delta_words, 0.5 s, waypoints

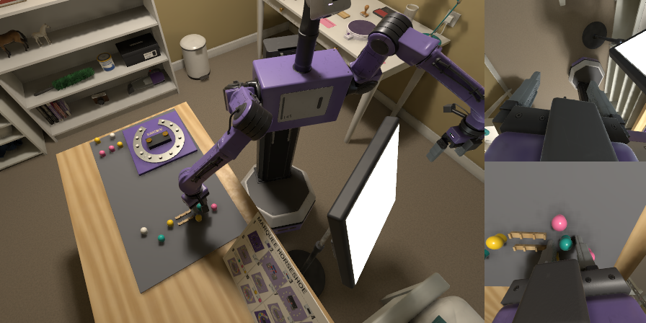R -206 1024 479, 0 100 0, 72 0 69, 40. L 657 754 531, 0 100 0, -98 0 -19, 94. Base. Camera 1060, -2 83 56, 100 3 0

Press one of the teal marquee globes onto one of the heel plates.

R down 7 tipaway 0 close 40 L right 0 B500500499
